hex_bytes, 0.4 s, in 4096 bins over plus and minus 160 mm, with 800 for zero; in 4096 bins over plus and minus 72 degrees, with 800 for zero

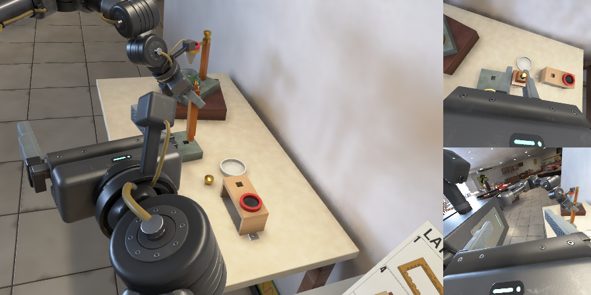R -117 253 345, -54 7 84, 84 5 53, 110. L 5 532 894, 62 73 28, 41 0 -91, 22. Base. Camera 1567, 8 61 79, 99 -13 0

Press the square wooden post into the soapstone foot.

8008008008008008000005F14DE83C8187FD7E1E83800800800
